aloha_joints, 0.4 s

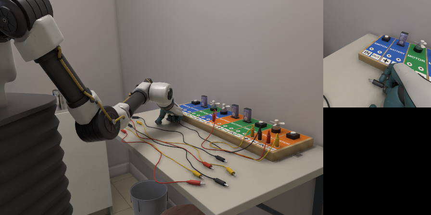R joints 18 14 83 17 -54 37, 583 -297 862, 24 42 -87, 87 -50 0, 34, tips 16 13 110, 15 80 110, 6 44 75, -10 40 66, -21 39 60. Torso joints 412. Base. Camera -509 -701 1261, 90 34 -28, 34 -94 -5
[0.306, 0.237, 1.448, 0.302, -0.951, 0.644, 0.35, 0.016, 0.013, 0.110, 0.015, 0.080, 0.110, 0.006, 0.044, 0.075, -0.010, 0.040, 0.066, -0.021, 0.039, 0.060, 0.412, 0.000, 0.000, 0.000]

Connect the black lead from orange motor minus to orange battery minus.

[0.304, 0.232, 1.440, 0.296, -0.940, 0.642, 0.24, 0.016, 0.021, 0.107, 0.016, 0.072, 0.108, 0.006, 0.044, 0.075, -0.010, 0.040, 0.066, -0.021, 0.039, 0.060, 0.412, 0.000, 0.000, 0.000]
